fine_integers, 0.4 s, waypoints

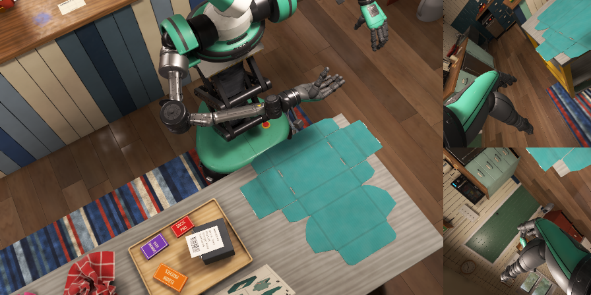R 478 149 1189, -4 83 56, 11 56 -82, 96, tips 15 -12 123, 21 106 124, 4 106 125, -13 107 122, -28 104 102. L 338 414 1067, 0 0 -100, -100 0 0, 96, tips 15 12 123, 21 -106 124, 4 -106 125, -13 -107 122, -28 -104 102. Base. Camera 1086 -487 2395, -43 15 -89, 49 87 -9
47808,14869,118857,-9774,-881,-784,9600,1503,-1208,12306,2110,10566,12423,396,10634,12532,-1254,10671,12162,-2815,10438,10221,33771,41428,106738,-22210,22186,17,9600,1503,1201,12308,2111,-10567,12423,400,-10620,12530,-1255,-10690,12154,-2814,-10438,10222,0,0,0

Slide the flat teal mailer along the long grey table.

66815,2570,113496,-4689,10440,-2304,9600,1492,-1200,12307,2112,10562,12425,393,10631,12533,-1256,10666,12164,-2815,10434,10224,33767,41413,106719,-22217,22196,30,9600,1503,1201,12308,2111,-10567,12423,400,-10620,12530,-1255,-10690,12154,-2814,-10438,10222,0,-8,0
